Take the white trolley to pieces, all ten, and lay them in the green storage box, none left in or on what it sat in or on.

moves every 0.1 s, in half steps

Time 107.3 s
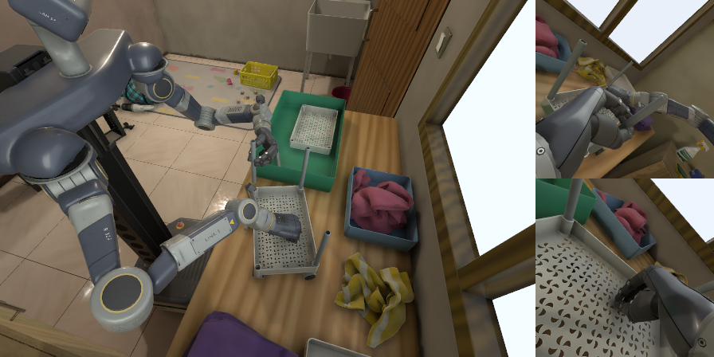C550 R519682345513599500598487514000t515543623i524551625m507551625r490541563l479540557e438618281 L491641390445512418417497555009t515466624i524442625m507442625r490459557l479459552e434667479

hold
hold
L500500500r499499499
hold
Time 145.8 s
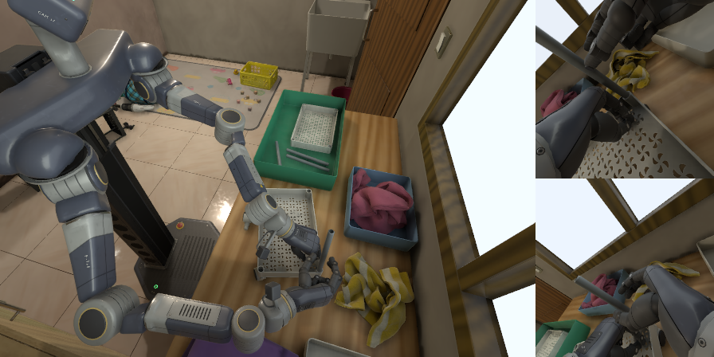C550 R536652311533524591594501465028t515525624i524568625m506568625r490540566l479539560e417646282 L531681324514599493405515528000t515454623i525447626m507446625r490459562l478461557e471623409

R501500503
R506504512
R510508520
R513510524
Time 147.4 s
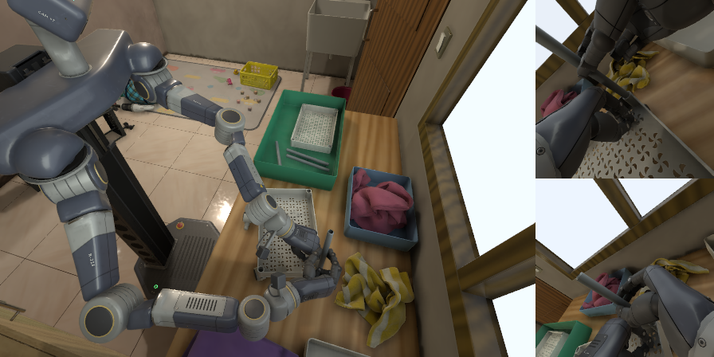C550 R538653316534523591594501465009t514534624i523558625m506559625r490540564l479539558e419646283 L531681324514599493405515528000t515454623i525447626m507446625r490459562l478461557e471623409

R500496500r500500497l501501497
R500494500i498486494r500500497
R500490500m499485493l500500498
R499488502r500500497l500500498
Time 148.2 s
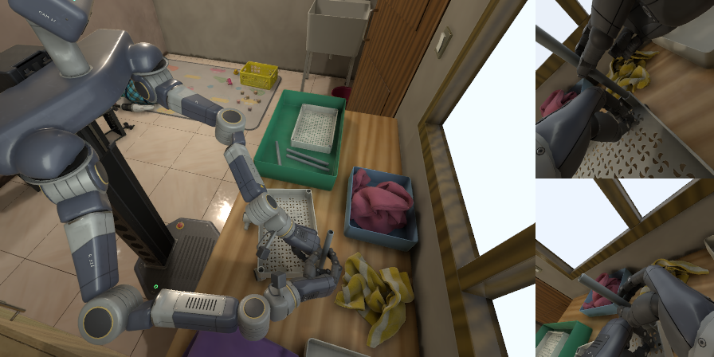C550 R538652316534524591594501465008t511535624i524557625m507559625r491541558l479540553e419646282 L531681324514599493405515528000t515454623i525447626m507446625r490459562l478461557e472623409

Rt509531486r499501499l500501498
R500494500500498500500t510534483i497485493m498483491r499501499
R503494499499486502500t511537481i497483492m498481490
R504494500501472503500r500501499l500501499
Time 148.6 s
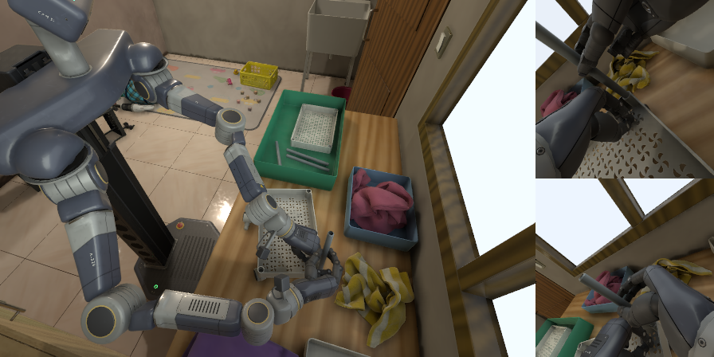C550 R539652316527524593596502472008t512535624i525557625m507559625r490542557l478541551e421645282 L531681324514599493405515528000t515454623i525447626m507446625r490459562l478461557e472623409

R505494503501466503500t512538480
R505494503501470503500r500501499
R499494502500494500500
R495496502499520497500
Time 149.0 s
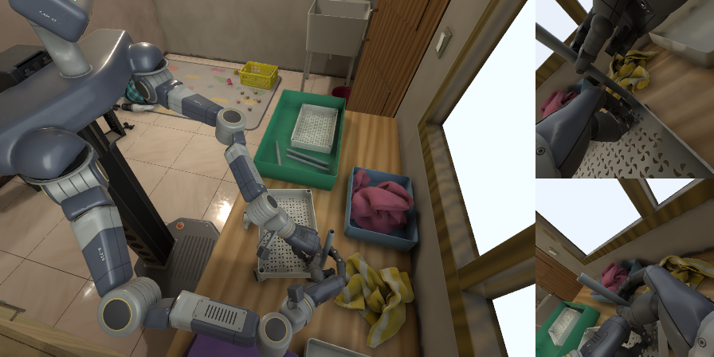C550 R539651316516524596599503483008t513535624i526557625m510558625r490543556l478542551e429640284 L531681324514599492405515528000t515453623i525447626m507446625r490459562l478461557e472623409

R490496502499532497500e442526483
R492496503500536496500e443522484
R494496504500536496500t511537480i494482492m495480489
R496496505500530496500
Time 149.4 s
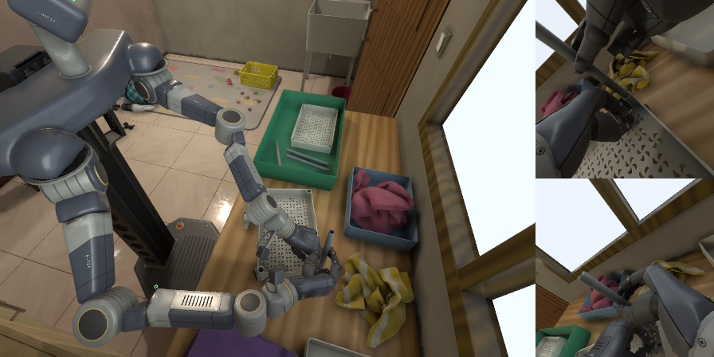C550 R538651316540524588591501458007t514536624i528558625m509560626r490543556l478542551e417645281 L531681324514599493405515528000t515453623i525447626m507446625r490459562l478461557e472623409

R501496503501506498500
R504496502502482501500
R504496502500482500500t512537481i492481491m497479488
R499498502500492500500
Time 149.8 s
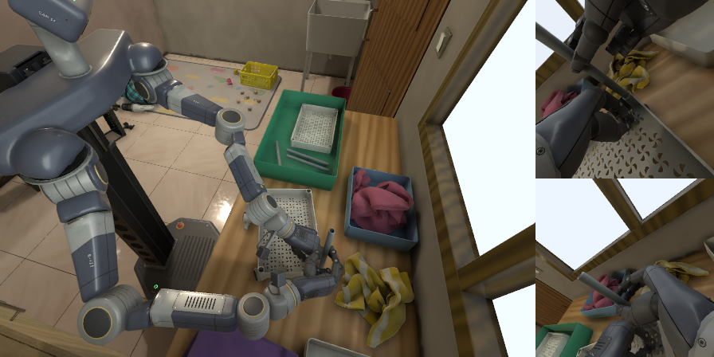C550 R539650316534524591594501465008t515535624i528557625m507559625r490543556l478542551e419646282 L531681324514599493405515528000t515453623i525447626m507446625r490459562l478461557e471623409

hold
R499500502
hold
hold
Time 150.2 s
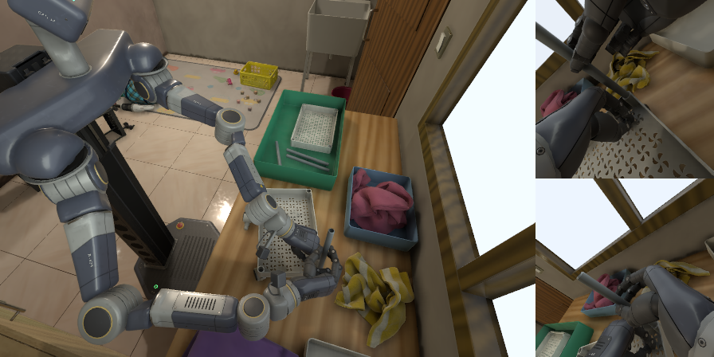C550 R538650316534523591594501465008t515535624i529557625m505559625r490543556l478542551e419646282 L531681324514599493405515528000t515453623i525447626m507446625r490459562l478461557e471623409

Rt512538480i491480490m500480489
hold
R502500501499492502500t512536481m500481489
R504500500500478504500t512535482i494481492m501481490
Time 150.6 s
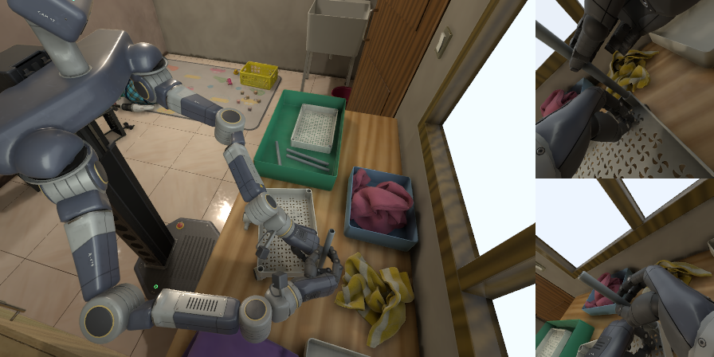C550 R538650316529524593595501470008t516535624i524557625m505559625r490543556l478542551e420645282 L530681324514599493405515528000t515454623i525447626m507446625r490459562l478461557e471623409

R506498501500470504500
R506496501500468504500t510534483i497483493m499482491
R502494501i501485494
R496492503500508500500t509534484m498483491
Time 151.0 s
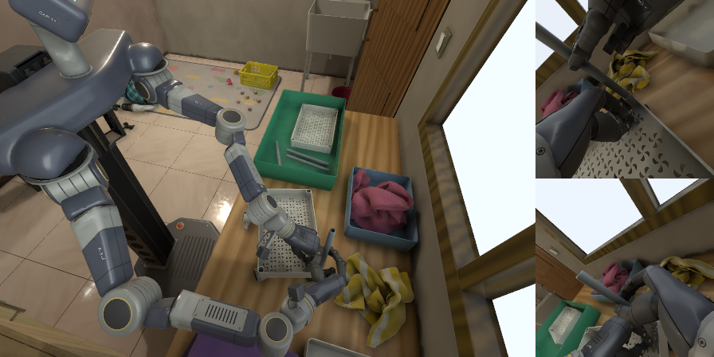C550 R539650316514525596599503485008t518534624i522557625m509558625r490543556l478542551e430640284 L531681324514599493405515528000t515454623i525447626m507446625r490459562l478461557e472623409

R492492503501528498500t507534484i499485493e449520482
R492494503501534498500i499484493e442520481
R494500504500534496500t496522489i499486494m499495499
R496500505500534496500i498483493
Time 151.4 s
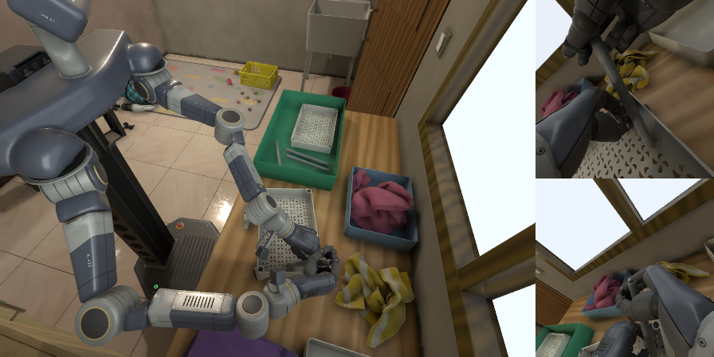C550 R538649317538523590592500461000t523550620i523557625m505542617r490543556l478542551e418645281 L530681324514599493405515528000t515453623i525447626m507446625r490459562l478461557e471623409

R496498503501524498500t491489505i500500501m501512509r500499502l501499502
Rt493493504i500495500m501508507r500497510l501497509
Rr500498510
Ri500494500m500501502 L500500500500500500500
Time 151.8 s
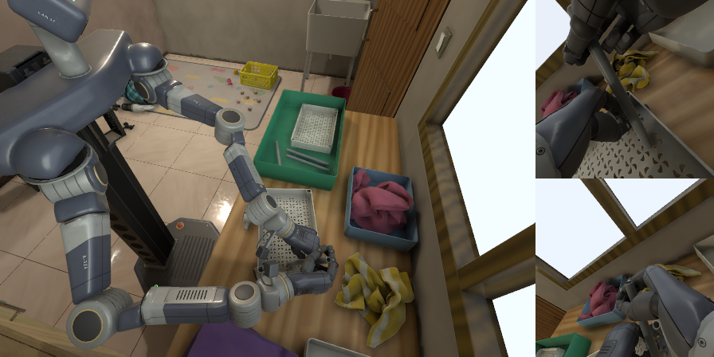C550 R538648316544523587589500454000t517543624i524555626m506550625r490540565l479539559e415645280 L531681324514599493405515528000t515454623i525447626m507446625r490459562l478461557e471623409

Rt499509496i499494497m499496498r500500501l500500501
R499498502t501522490i497487494m499490494r500500497l500500498 L499502502
Rt502531483i496484491m498486491l501500497
Rr500500497
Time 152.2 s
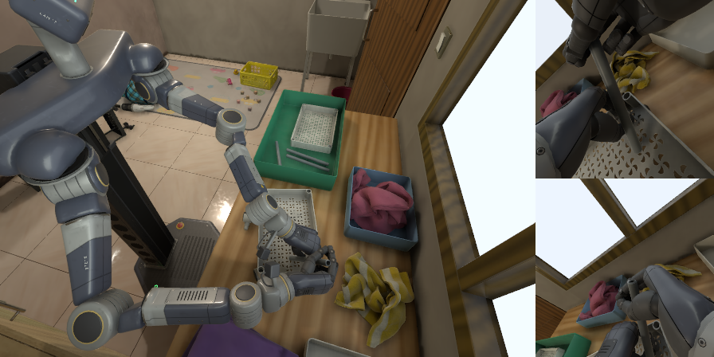C550 R538648316544523587589500455000t517547623i524553625m507546622r490540563l479539557e414645280 L531681324514599492405515528000t515455623i524448626m507446625r490459562l478461557e472623409

Rm497489494r500500497l501501497
Rt502527485m498490494
Rr500500497l500500498
Ri496484493r500501497l500500498
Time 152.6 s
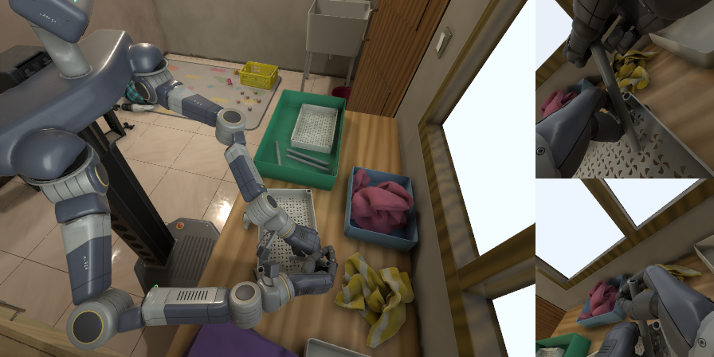C550 R538648316544523587589500455000t517548622i524553625m506545622r490540560l479540554e414645280 L531681324514599493405515528000t515455623i524448626m507446625r490459562l478461557e472623409

Rl500500498
Rr500501498l500501498 L497500505
Ri497482492r500501498 L498492510
Rl500501499 L499482521
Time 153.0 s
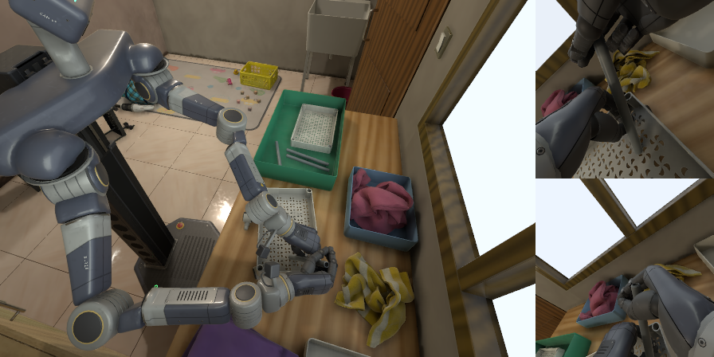C550 R538649316544523587589500455000t516548622i518556626m506544622r490542557l479541552e414645280 L531680325514599493405515528000t515456623i524448626m507447625r490459562l478461557e472623410

Rr499501499l500501499 L499468539
Rr499501499 L498460550495496502500t501500500i499502499
Rl500501499 L495458544485490508500t500506501i500496500m500496500r500500502l501500501
Rr500501499 L493462528477486511500t500515501i501487501m500488500l501500502
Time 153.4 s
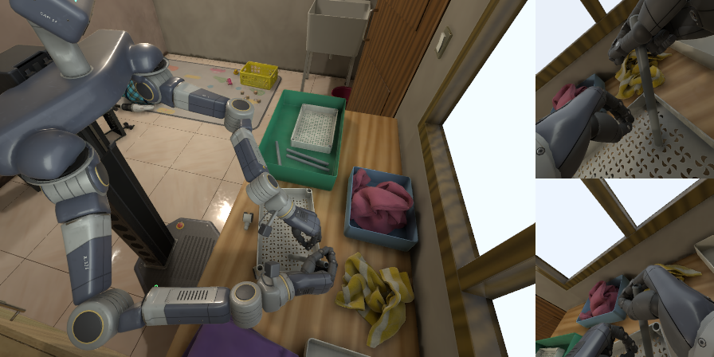C550 R538648317544523587589500455000t516548622i517556626m505544622r490542556l478542551e414645280 L530672333511598486404514522000t515458624i524446625m507445625r490459563l479461557e477622422

L494468513473482514500t500518501i500485500m500485500r500501503l500500502e509498528
Rt502520489i503484493m499494496r500501498l500501499 L494474504473482514500i499488500r500500502l500500502e505500522
Rt501512494i504489496m499498499r500501498l500501498 L495474502472482513500r500500502e503506521
Rt500503498i504493498m499502502r500501498 L494476504472480513500r500500501
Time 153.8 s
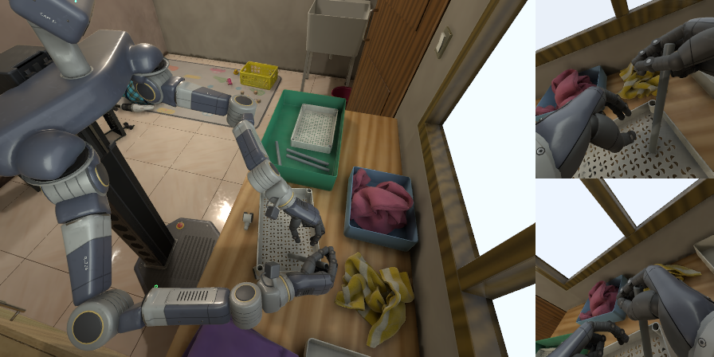C550 R538648316544523587589500455000t517548622i523555626m506545622r490543554l478543549e414645280 L529666333504594466400507506027t515474625i523432626m507432625r490460566l479461559e479622429

Rt498496500i502498500m499505503r500501499 L494476504472480513500i500499500
Rr500500502l501499502 L492476503472482513500
Rr500499504l501498504 L492476503472482513500
Rr500498505l501498504 L493476501472482513500
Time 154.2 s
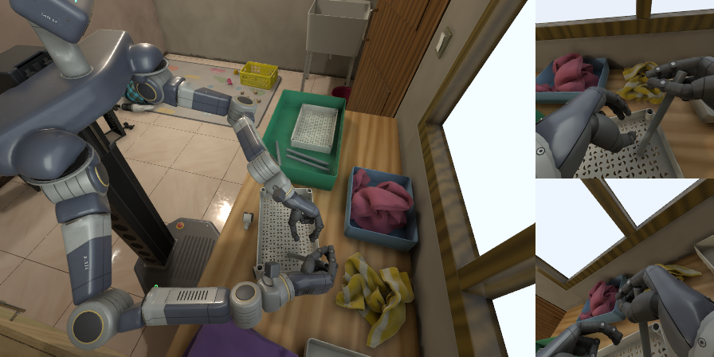C550 R538648316544523587589500455000t517545622i524555626m505546623r490543557l478542552e414645280 L528661333501585447400496491028t515475625i524432626m507431625r490460566l479461559e479626433

Rl501498503 L495476502472482513500
Ri499498499r500499502l501499502 L493476501471482515500e498512514
Rr500500502 L492478503471482515500e498512514
L493484497472482513500
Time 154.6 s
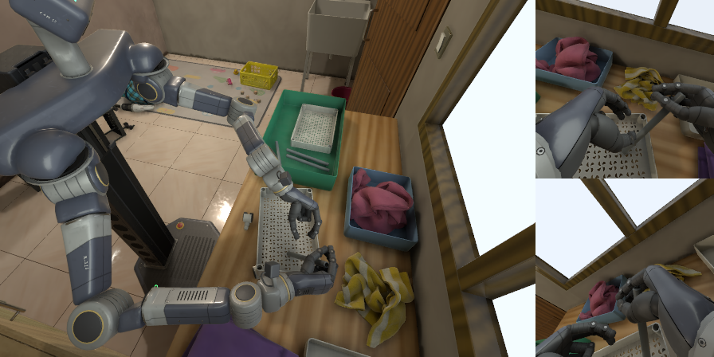C550 R538648316544523587589500455000t517545622i524554626m505547623r490542560l479540554e414645280 L527655332501571430404481480028t515475625i524432626m507431625r490460566l479461559e479629437

Rr500500501l500500501 L493498481472482511500
L496512471477484511500
L498518472483488507500
L499516479489492504500
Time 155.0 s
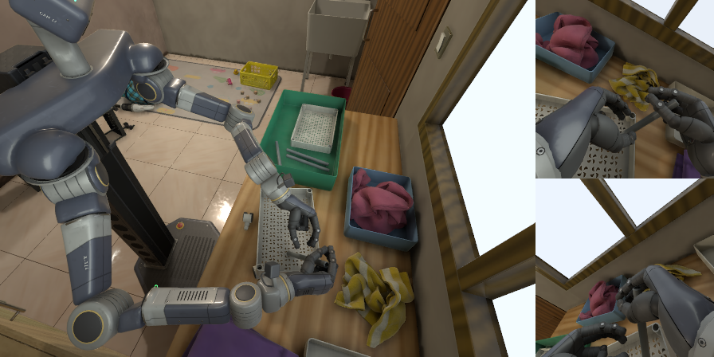C550 R538649316544523587589500455000t517545622i524554626m505547623r490542560l478540555e414645280 L527658325504560420408471473028t515475625i524432626m507431625r490460566l479461559e476634433

hold
hold
Ri499498499 L498498504
Rm499503502
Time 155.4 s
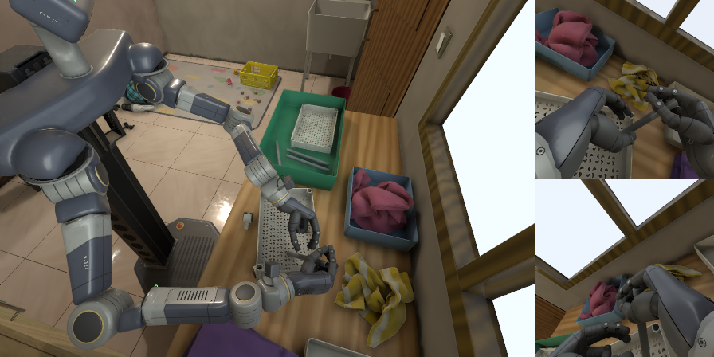C550 R538648316544523587589500455000t517545622i524554626m505547623r490542560l478540555e414645280 L527658325505559419408470473028t515475625i524432626m507431625r490460566l479461559e476635432

L497500501
L499504497503502504500
Rm500502501 L502508492506502505500
Ri500498499 L502514486511502505500
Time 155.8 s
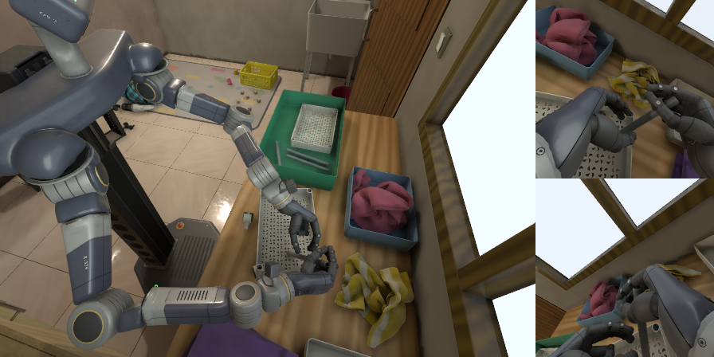C550 R538648316544523587589500455000t516544622i523554625m504549625r490542560l478540555e414645280 L527660323502562421409469473028t515475625i524432626m507431625r490460566l479461559e476634430

L502518481509504504500
Ri500498500 L500516482505502503500
L498512486t500494500i500506500m500505500
Ri499497500
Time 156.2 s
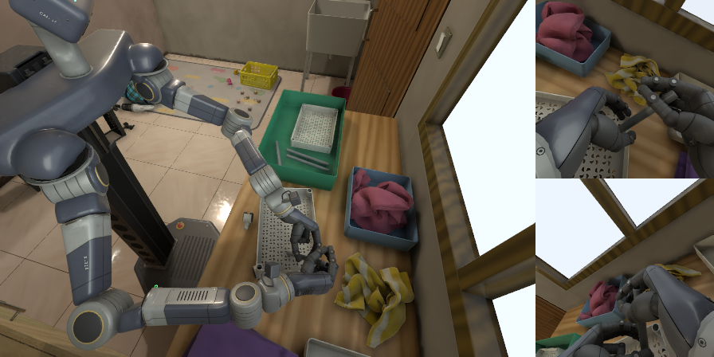C550 R538649316544523587589500455000t516544622i524554626m505549625r490542560l478540555e414645280 L527664319500565424409468473024t515472625i524434626m507434625r490460566l479461559e475632424

Rt499500500i499497499 L500498500t500494500i500506500m500505500
Rm501500500 L501496503t500495500i500506500m500505500
L499496502t500495500i500506500m500505500
L497496501t500495500i500506500m500505500
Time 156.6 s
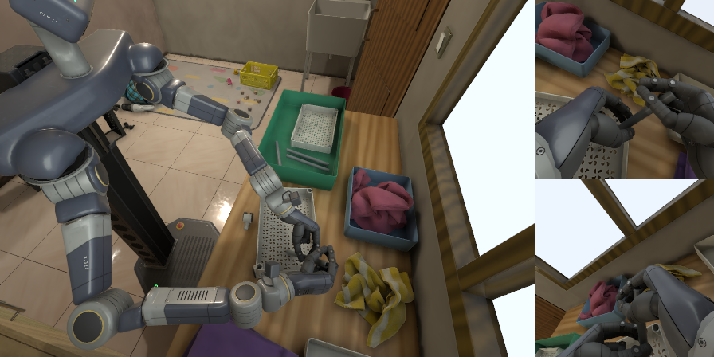C550 R538649316544523587589500455000t516544622i523553626m505549625r490542560l478540555e414645280 L528663319500565424409468473012t515467625i524441626m507439625r490460566l479461559e475632424

L497496501t500499499i500502499m500503500
Lt501491497i499505498m499503498r500500499
Lt502482494i498508497m499506497r500500497l500500497
Lt503475490i498511496m499509495l501500497
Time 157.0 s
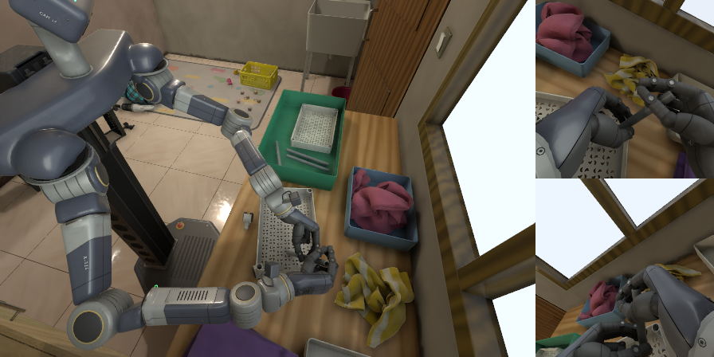C550 R538649316544523587589500455000t516544622i523553626m506549625r490542560l478540555e414645280 L528663319500565424409468473010t515466624i523442626m506440625r490460564l479461558e475632424

Lr500500497
R500492500t499499500i500499499m500502500 Lt503477491i498512495m500510495r500500497l501499498
R504480495t499489502i501509501m500512502r500500502l500500501 Lt501488495m500505498l501500498
R510466487t499475502i501518501m500521502r500498503l501499504 Lr500500497l500500498
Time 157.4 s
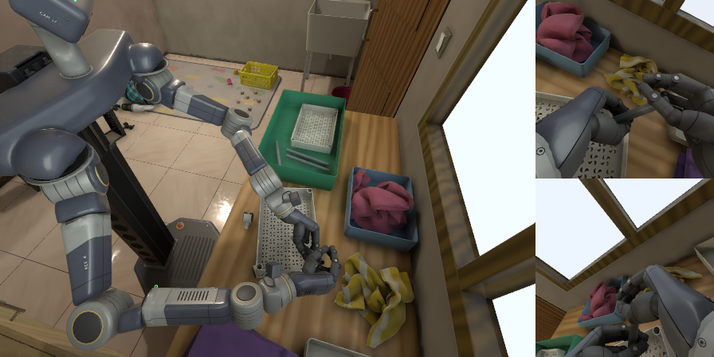C550 R539646315544523587589500455002t516538623i524557626m506555626r490541561l478540556e415644279 L528663319500565424409468473000t516453620i523447624m506447622r490460561l479460555e475632424

R517452479t499470501i500525500m500523500r500498504 Li498508497r500500497l500500498
R516448475496500500500m500521499 Lm500504498l500500498
R509456477488496501500t500489500i499511499r500500502l500500502 Lt502489495r500499497l500499498
R498470477481492502500t500497500l500500501 L498494508t500505504i501501501m500499503r500500507l500501506
